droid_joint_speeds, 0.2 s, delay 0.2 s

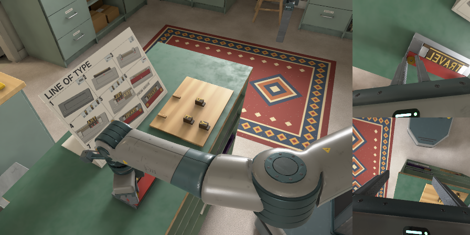R joints 121 42 -105 133 -68 80 -95, 425 -174 1095, 0 0 -100, 0 100 0, 128. L joints 87 50 -99 60 94 -80 -144, 708 523 895, 0 0 -100, 44 -90 0, 23. Torso joints 718. Camera 450 789 1604, 27 -62 -74, -93 -37 -3

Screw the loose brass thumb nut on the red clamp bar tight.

[0.00, 0.00, 0.00, 0.00, 0.00, 0.00, 0.00, 0.00, 0.01, 0.00, -0.02, 0.00, 0.01, 0.01, 0.00, 1.00, 0.001]
